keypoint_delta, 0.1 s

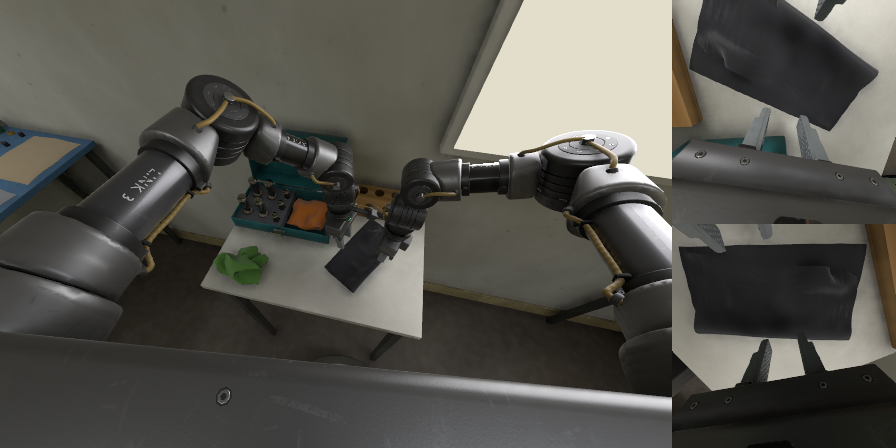R 143 639 346, -7 100 5, 47 -1 88, 37. L 25 640 393, 9 99 -6, -47 -1 -88, 38. Base. Head 5 55. Camera 692, 0 82 57, 100 0 0

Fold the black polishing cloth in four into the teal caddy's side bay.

R493504490492500502510501501 L510504507494500501508500492 B500500500 E500500
